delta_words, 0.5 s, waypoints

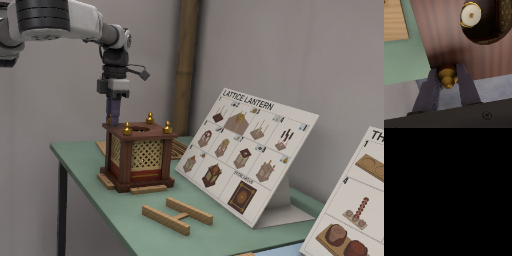R -202 255 1167, -1 100 0, 51 0 -86, 25. Base. Camera 420, 2 22 98, 100 -9 0

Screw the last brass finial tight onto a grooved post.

R cw 30 close 6 B500500500
